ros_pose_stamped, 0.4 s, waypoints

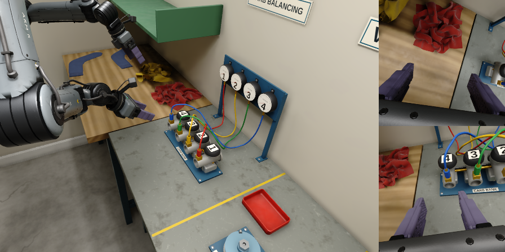R 316 -127 983, 77 13 -63, 12 -99 -6, 56. L 383 164 1069, 44 -11 -89, 12 -98 18, 94. Base. Camera 92 -834 1506, 39 67 -63, 88 -47 4
right_pose: {position: {x: 0.3159, y: -0.1268, z: 0.9832}, orientation: {x: -0.902, y: -0.043, z: -0.427, w: 0.051}}
right_gripper: {position: 0.0561}
left_pose: {position: {x: 0.3833, y: 0.1644, z: 1.0691}, orientation: {x: 0.969, y: 0.080, z: 0.223, w: 0.074}}
left_gripper: {position: 0.0940}
base: {forward: 0.0000, left: 0.0000, turn_left: 0.000}

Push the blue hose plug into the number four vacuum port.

right_pose: {position: {x: 0.2995, y: -0.1255, z: 1.0170}, orientation: {x: -0.941, y: -0.062, z: -0.324, w: 0.074}}
left_pose: {position: {x: 0.3837, y: 0.1643, z: 1.0689}, orientation: {x: 0.969, y: 0.080, z: 0.224, w: 0.073}}
base: {forward: 0.0000, left: -0.0001, turn_left: 0.000}
